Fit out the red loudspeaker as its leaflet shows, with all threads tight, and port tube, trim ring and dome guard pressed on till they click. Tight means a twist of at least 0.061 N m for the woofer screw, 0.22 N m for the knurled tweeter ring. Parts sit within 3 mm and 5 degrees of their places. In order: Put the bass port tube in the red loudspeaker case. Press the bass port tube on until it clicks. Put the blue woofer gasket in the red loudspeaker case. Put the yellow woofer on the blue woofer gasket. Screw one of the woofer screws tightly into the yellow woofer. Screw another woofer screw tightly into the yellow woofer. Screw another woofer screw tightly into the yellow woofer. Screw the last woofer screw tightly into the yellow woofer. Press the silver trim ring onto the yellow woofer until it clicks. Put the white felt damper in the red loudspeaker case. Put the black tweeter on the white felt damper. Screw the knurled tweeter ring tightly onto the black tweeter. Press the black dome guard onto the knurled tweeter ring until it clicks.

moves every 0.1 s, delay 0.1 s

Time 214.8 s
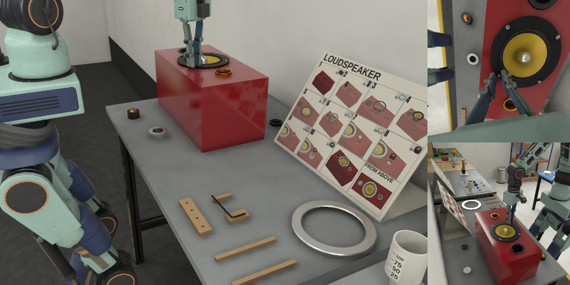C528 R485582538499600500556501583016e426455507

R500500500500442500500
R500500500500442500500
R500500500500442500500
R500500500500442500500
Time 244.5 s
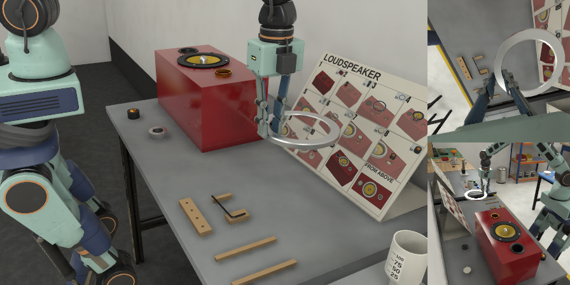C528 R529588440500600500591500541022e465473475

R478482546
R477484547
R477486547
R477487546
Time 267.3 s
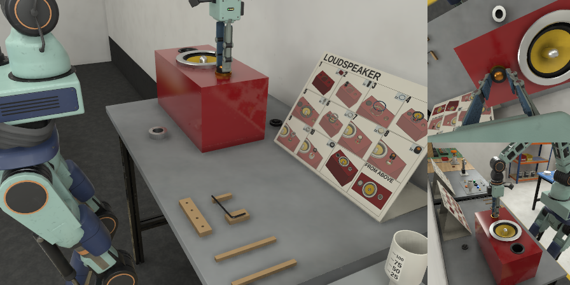C528 R507579524499600500469500595040e441459498

hold
hold
hold
R499501500500500500514
R499501500500500500512
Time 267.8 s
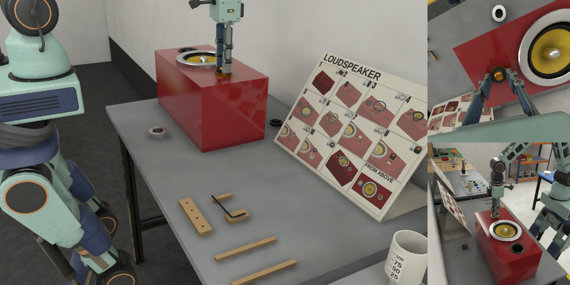C528 R507580524499600500469500595040e441459498

hold
R500500500
R500495500
R500485500
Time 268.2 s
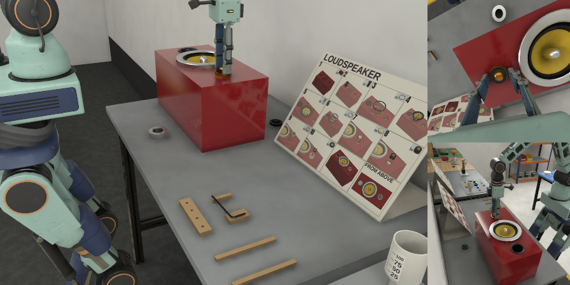C528 R507580524499600500469500595052e441459498

R500472502500495500524
R498462507500488500500
R486467510500482500500
R466483509500480501500
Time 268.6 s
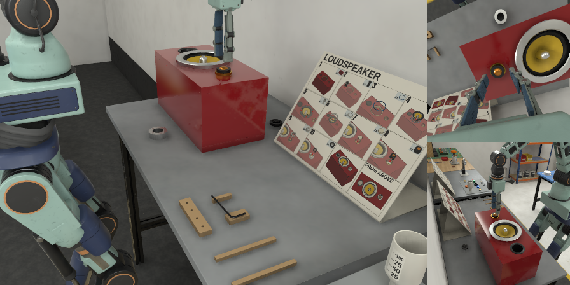C528 R507569525500600500461500592064e437456496

R451496507499479501500
R446503504500479500500
R446508500500479500500
R448511496500480501500
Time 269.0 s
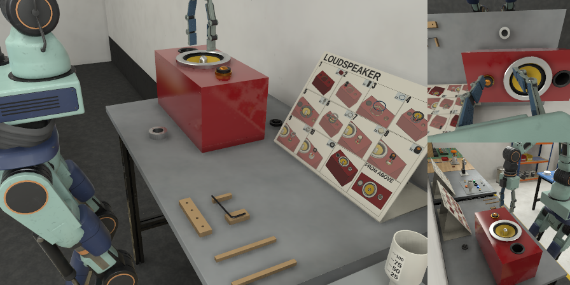C528 R488566528500600500434500575076e424450490

R451519495500479501500
R457529493500479501500
R466538492500480501500
R476545493500480501500
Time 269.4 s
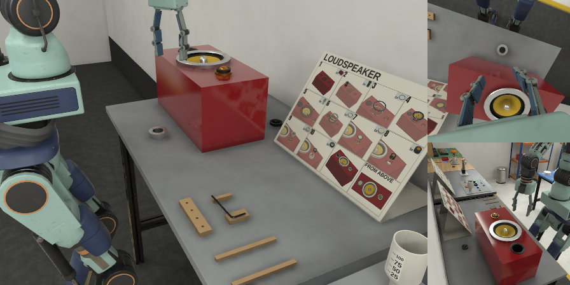C528 R467574525500600500414500551076e415447486

R483550494500479501500
R488552495500479500500
R492553495500479500500
R494553496500480500500
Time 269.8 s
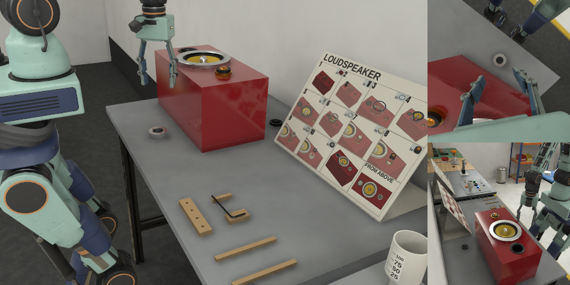C528 R459595523499600500403499522076e425450493

R496551498500481500500
R497545499501482500500
R498537499501486500500
R500526499500492499500
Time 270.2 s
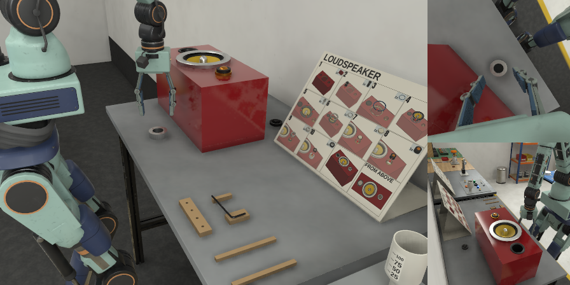C528 R457617522498600500400498493076e443462505

R500515500500497499500
hold
hold
hold
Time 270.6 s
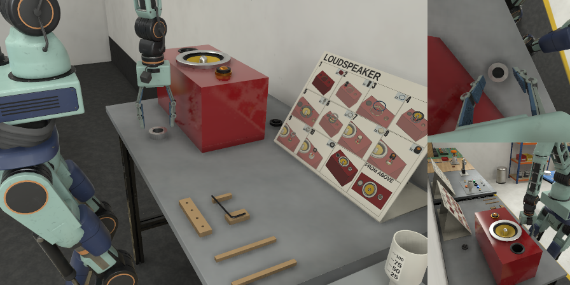C528 R457625522499600500401499486076e448468511

hold
R501504499
R501509498
R500512499
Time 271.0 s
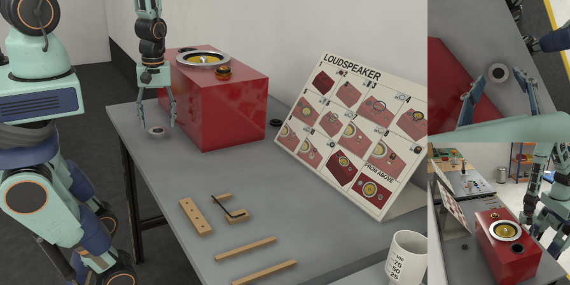C528 R457626521499600500401499486076e448469511

R500511500
R500509500
R500507500
hold
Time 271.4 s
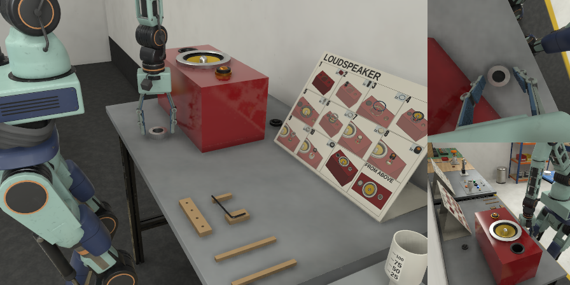C528 R457630521499600500401499486076e451473514

hold
hold
R500500500500500500460
R500500500500500500460
R500500500500500500460
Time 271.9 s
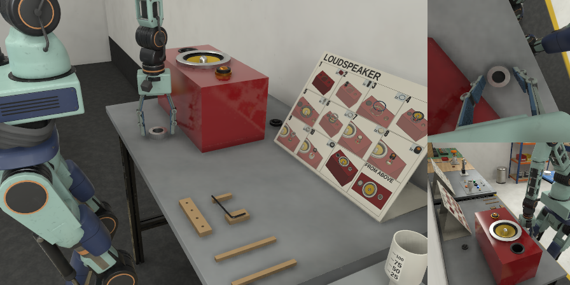C528 R457631521499600500401499486076e451473515

R500500500500500500460
R500500500500500500460
R500500500500500500490
R500500500500500500490
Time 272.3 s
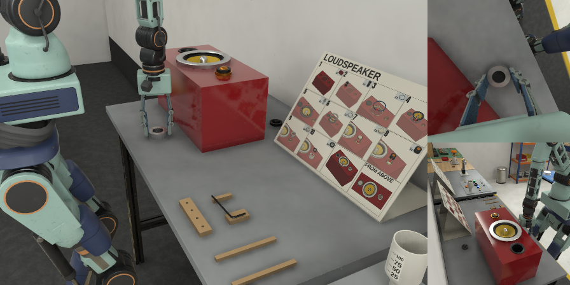C528 R457631521499600500401499486056e451474515

R500500500500500500490
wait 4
R500491500500498500500
R500480500500495500500
R500467500500490500500
R500457500500485500500
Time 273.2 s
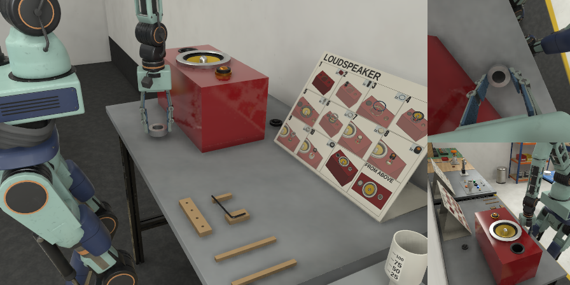C528 R457627521499600500402499483056e449470512

R501451500500482500500e469465460
R501450500500481501500
R502450500500481501500
R505449500500481501500
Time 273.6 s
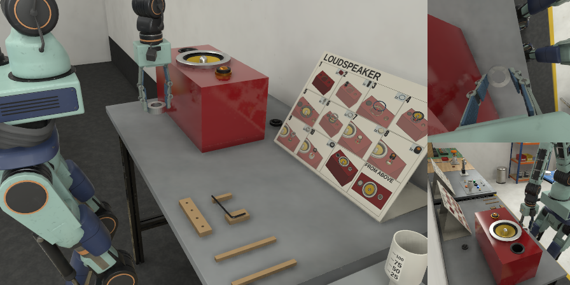C528 R457607521500600500409500459056e436455496

R509450500499481501500
R514451501499481500500
R523455502500480500500
R530460501500481501500
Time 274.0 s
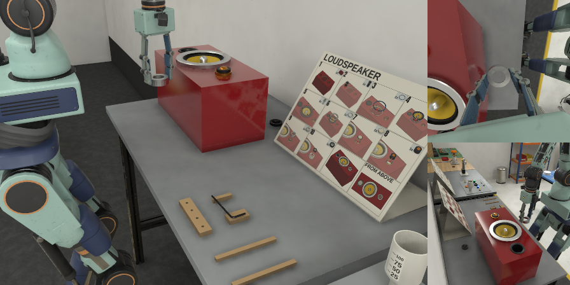C528 R461585521500600500424500435056e420448483

R538468501500481501500
R544474502500481500500
R548481502500481500500
R550487502500481500500
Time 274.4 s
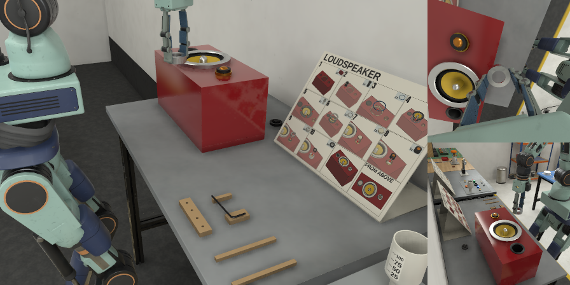C528 R476570522499600500446499416056e420447481

R552493502500481500500
R551498502500481499500
R543507502500483499500
R533513501500486499500
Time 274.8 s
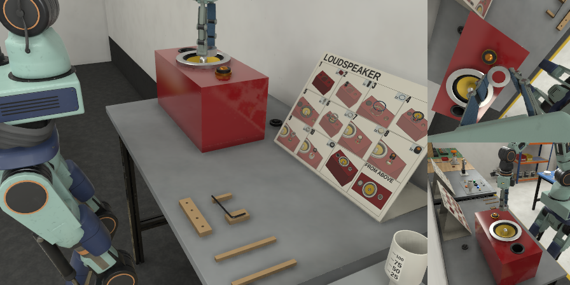C528 R498567523498600500472499404056e436453481

R518516501500491499500
R506515501
R500509501
hold
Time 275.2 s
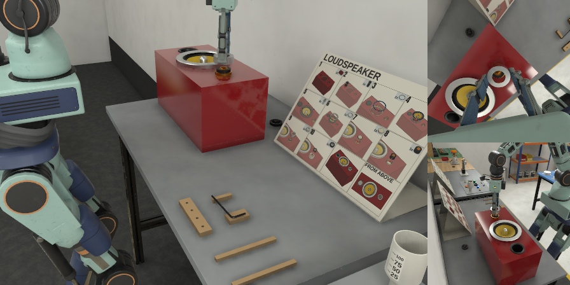C528 R507573523498600499486499401056e445458482

hold
hold
R499509500
R500517501500500499500
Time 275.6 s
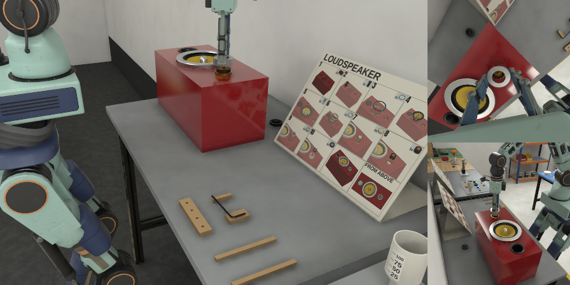C528 R507574523499600500486499401056e446458482

R500517501
R500509501
R500504500
hold
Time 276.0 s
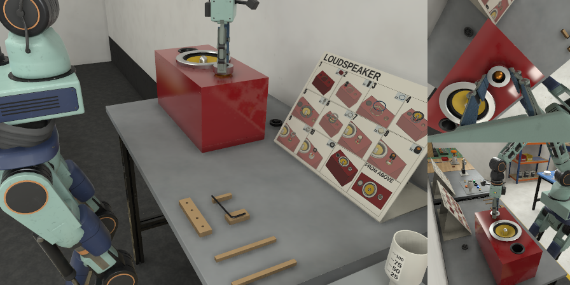C528 R507580524500600500486500401057e448460483

hold
R500501500
R500502500
hold
R500502500500504500500
R500502499500524500500
R500502499500546500500
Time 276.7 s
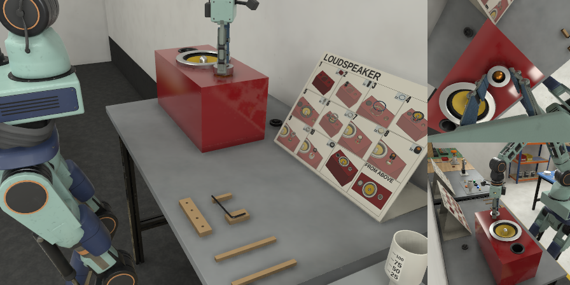C528 R507580524500600500484500401056e448460483

R500502500500557500500
R500502500500559500500
R500502499500558500500
R500502499500559500500
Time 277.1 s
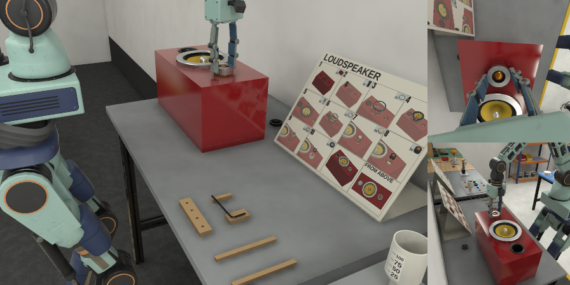C528 R507580524499600500420499440056e446459488

R500502499500560500500
R500502499500559500500
R499502499500558500500e493500516
R499502500500558500500
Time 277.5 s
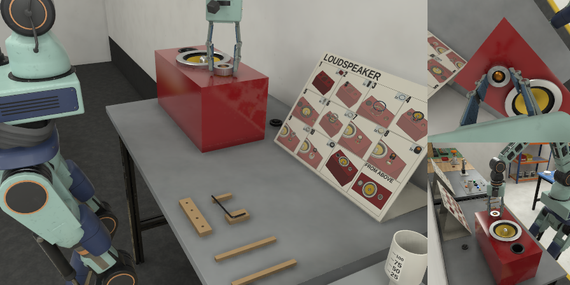C528 R507580524499600500403499523056e444459493

R499502500499559500500
R500502500499559500500
R500501500500559500500
R500501500500559500500
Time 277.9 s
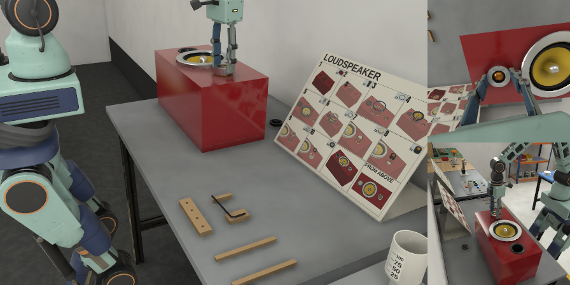C528 R507580524499600500454499589056e441459499

R499501500500559500500
R499501500500558500500
R500501500500559500500
R500501500500558500500
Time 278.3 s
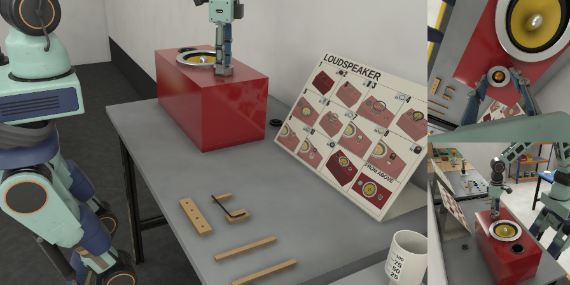C528 R507580524499600500539500592056e439460504

R500501500500558500500
R500501500500559500500
R500501500500559500500
R500501500500554500500
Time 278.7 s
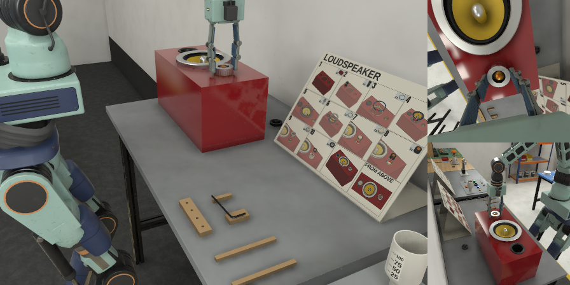C528 R507580524499600500596501529056e436461510

R500501500499534500500
hold
hold
hold
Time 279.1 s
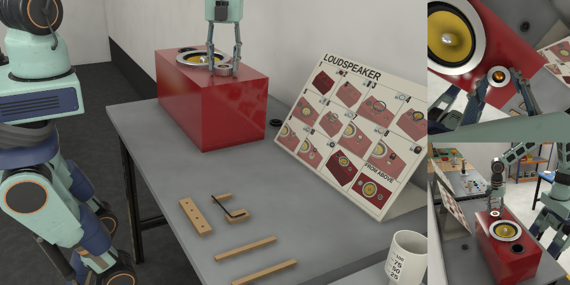C528 R507581524499600500597501477056e435463515

R500501500500500500515
R500501500500500500512
R500500500
hold
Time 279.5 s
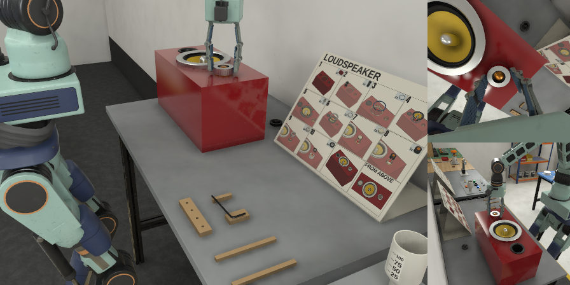C528 R507581524499600500597501476067e435463515

R500500500500487500500
R500500500500464500500
R500499499500448500500
R500499499500442500500
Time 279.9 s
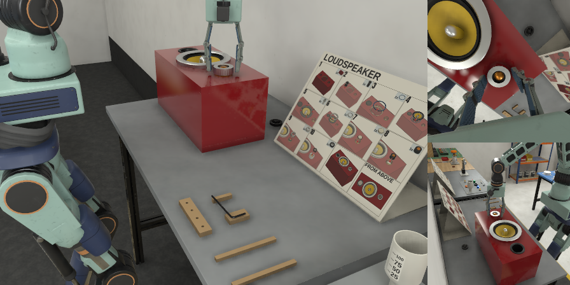C528 R507581524499600500600501501068e436462513

R500500500500441501500
R500500500500441501500
R500500500500442500500
R500500500500442500500
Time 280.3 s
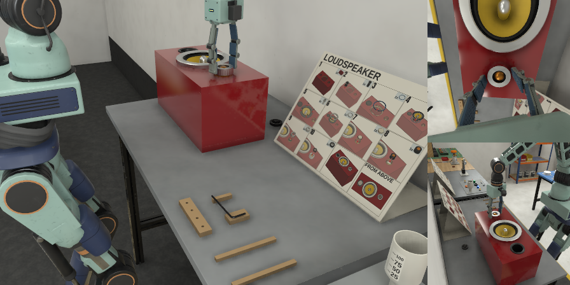C528 R507581523499600500564501577068e438460506

R500500500500442500500
R501500500500442501500e505499490
R500500500500442501500
R500500501500442500500
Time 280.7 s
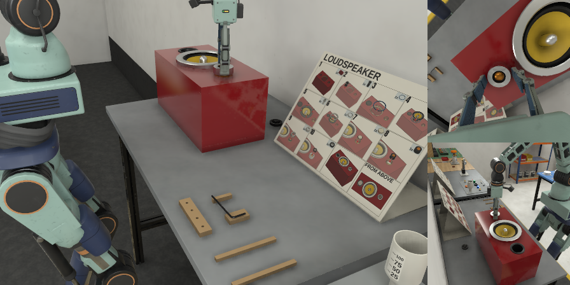C528 R507580523499600500482500598068e440459500

R500500500500442500500
R500500500500442501500
R500500500500442501500
R500500500500442500500
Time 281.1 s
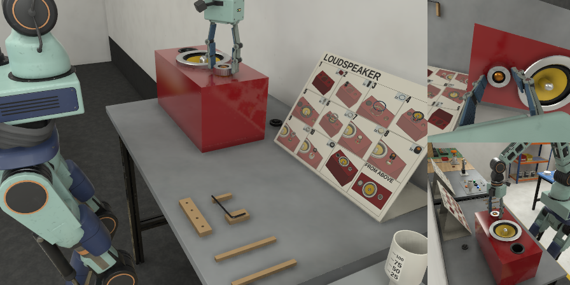C528 R507580524499600500413499550068e443459495

R500500500500441500500
R500500500500443500500
R500500500500442500500
R500500500500442500500
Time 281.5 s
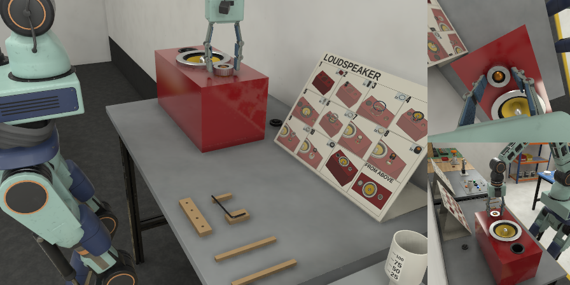C528 R507580524499600500406499465068e445459490

R499500500500442501500
R500501500500441501500
R500501500500455500460
R500500500500478500460
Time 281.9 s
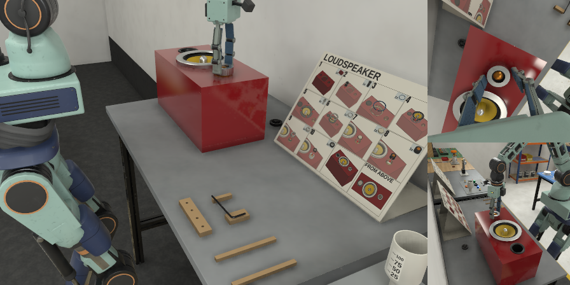C528 R507580524499600500467499406068e448460484

R500499500500494500460
R500500500500500500460
R500500500500501500490
R500500500500501500490
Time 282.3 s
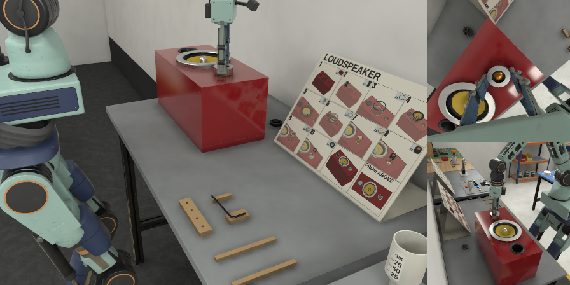C528 R507580524499600500486499401057e448460483

R500500500500514500490
R500500500500536500500
R500500500500552500500
R500500499500558500500
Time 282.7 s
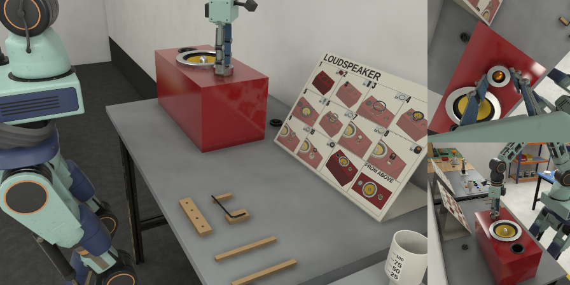C528 R507580524499600500462499408057e448460485

R500500499500559499500
R500500499500558499500
R500500499500558499500e492498515
R500500499500558499500
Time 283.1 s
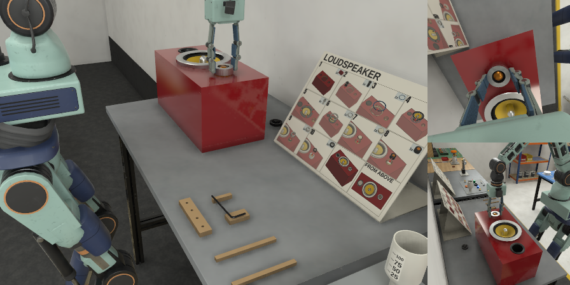C528 R507580524499600500405499470057e445459490

R500500499500558499500
R500500499500557499500
R500500499500558500500
R499500499499558500500
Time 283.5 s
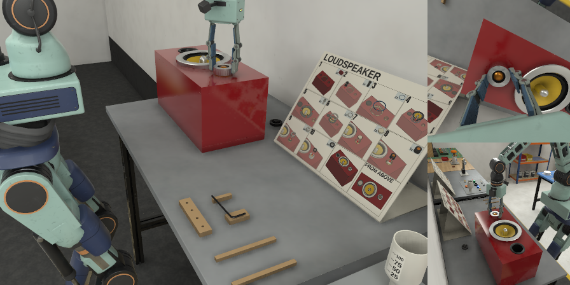C528 R507581524499600500416499553057e443459495

R499500499499558500500
R499500499500559500500
R499500499499558500500
R499500499499558500500
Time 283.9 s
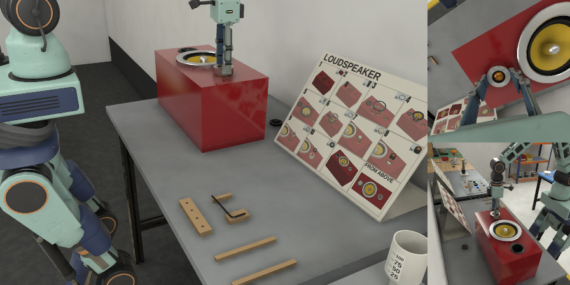C528 R507581524499600501487499599057e440459501

R499500500500558500500
R499500500500558500500
R499500500499558500500
R499500500500559500500
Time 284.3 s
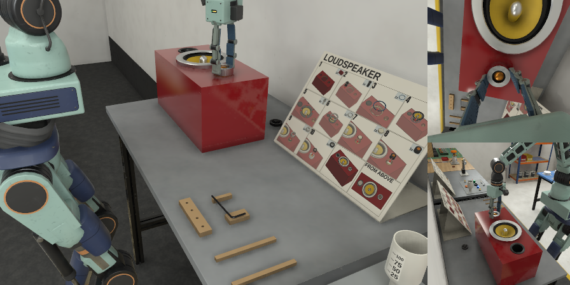C528 R507581524499600500567500574057e438460506

R499500500500558500500e493506519
R500500500500558500500
R500500500499545500500
R500500500499522500500
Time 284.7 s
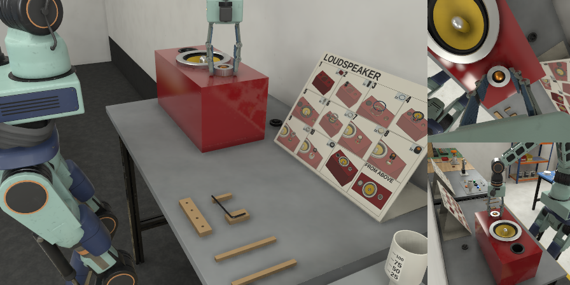C528 R507581523499600501600501495057e435462514

hold
hold
R500500500500500500514
R500500500500500500512
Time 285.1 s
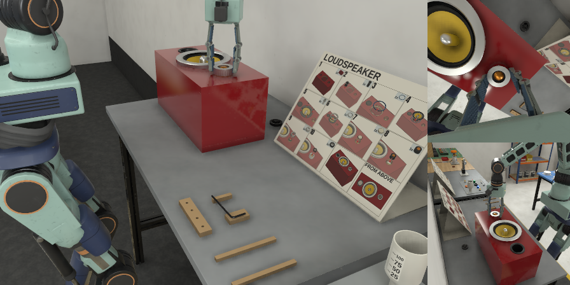C528 R507581524499600500597501476057e435463516

hold
hold
R500500500500496500500
R500500500500476500500
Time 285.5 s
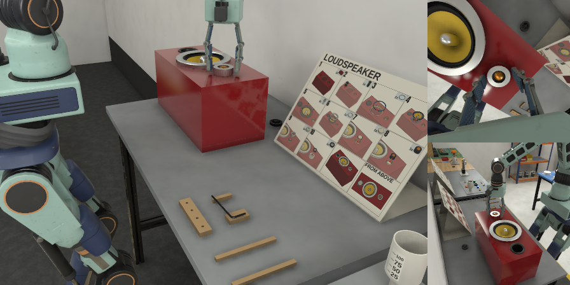C528 R507581524499600500597501476069e435463516

R500500500500454500500
R500500499500444500500
R500500499500441500500
R500500500500442501500
